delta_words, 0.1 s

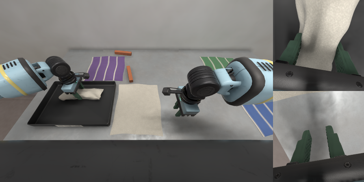R 193 422 182, 0 100 -1, 0 1 100, 27. L -335 482 320, 0 100 0, 0 0 -100, 54. Base. Head 0 55. Camera 1311, 0 82 57, 100 0 0

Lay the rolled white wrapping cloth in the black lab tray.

R right 0 L up 2 tipaway 0 close 9 B500500500 E500500
